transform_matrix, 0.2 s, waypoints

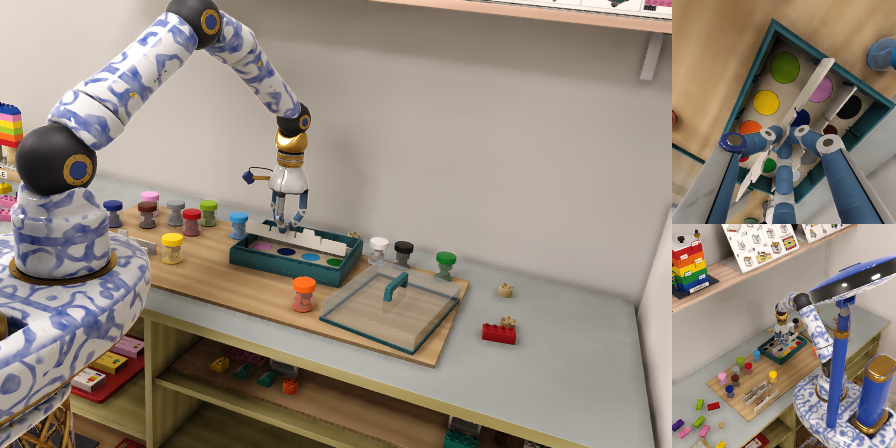R 564 -153 99, 0 1 -100, 100 8 0, 0, tips 0 -10 146, 5 4 145, -5 4 145. Base. Camera -629 -697 625, 88 31 -36, 36 -93 10
matrix: -0.076 0.997 -0.003 0.564 0.997 0.076 0.014 -0.153 0.014 -0.002 -1.000 0.099; gripper: 0.000; thumb: 0.000 -0.010 0.146; index: 0.005 0.004 0.145; middle: -0.005 0.004 0.145
base: 0.000 0.000 0.000

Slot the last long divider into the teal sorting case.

matrix: -0.076 0.997 -0.002 0.565 0.997 0.076 0.013 -0.153 0.013 -0.001 -1.000 0.095; gripper: 0.021; thumb: 0.000 0.011 0.133; index: -0.019 -0.011 0.124; middle: 0.019 -0.011 0.125
